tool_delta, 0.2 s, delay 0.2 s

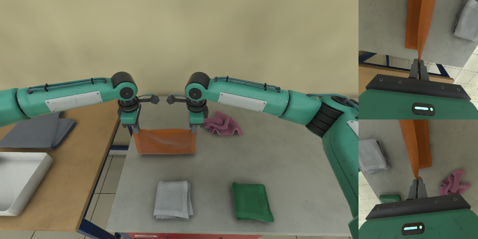R 60 499 426, 0 100 0, -1 0 100, 4. L -174 496 422, 0 100 0, 0 0 -100, 4. Base. Head 0 46. Camera 1484, 0 72 69, 100 0 0

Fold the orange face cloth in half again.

R501459539500500500499 L500540539500500500499 B500500500
